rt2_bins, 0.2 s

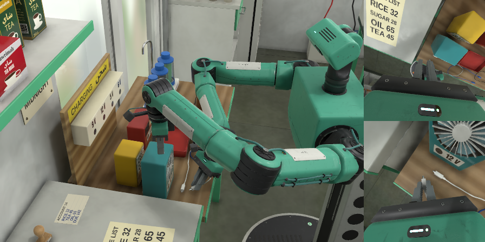R 510 93 46, 44 25 -86, 50 -87 0, 11. L 632 168 283, -1 0 -100, 6 -100 0, 11. Base. Camera 586 1211 1148, -2 -81 -59, -100 2 1

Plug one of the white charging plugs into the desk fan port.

0 133 131 130 128 129 99 255 133 99 109 129 127 131 229 128 128 128
